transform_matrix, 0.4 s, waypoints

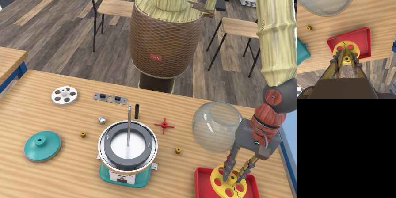R 718 362 846, 26 -3 -97, 9 100 -1, 25. Base. Camera 1051 135 1422, -68 -11 -73, -26 96 9
matrix: -0.962 0.091 0.257 0.718 0.086 0.996 -0.029 0.362 -0.259 -0.006 -0.966 0.846; gripper: 0.025
base: 0.000 0.000 0.000

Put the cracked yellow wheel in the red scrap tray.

matrix: -0.964 0.058 0.260 0.718 0.057 0.998 -0.011 0.372 -0.261 0.004 -0.965 0.823; gripper: 0.015
base: 0.000 -0.001 0.000
